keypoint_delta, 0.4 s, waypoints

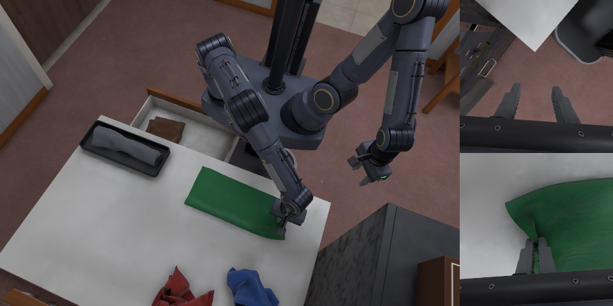R 234 1126 337, -3 100 1, -93 -4 37, 6. L 450 917 422, 0 100 0, -24 0 97, 45. Base. Camera 1940, 4 88 47, 100 -5 0

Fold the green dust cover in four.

R495504502504500500496499503 L499500499 B500500500
